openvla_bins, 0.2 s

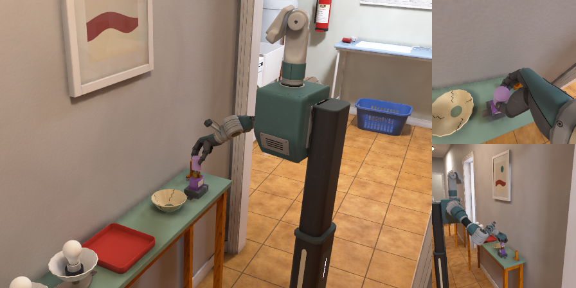R -79 64 1926, -43 89 12, -47 -34 82, 32, tips 14 22 124, 22 70 125, 4 69 125, -10 43 56, -22 41 51. Base. Camera 1787, 4 -92 -40

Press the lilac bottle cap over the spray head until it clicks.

128 138 133 128 128 128 47 128 128 128 128 128 128 128 128 128 128 128 128 128 128 128 128 128 128
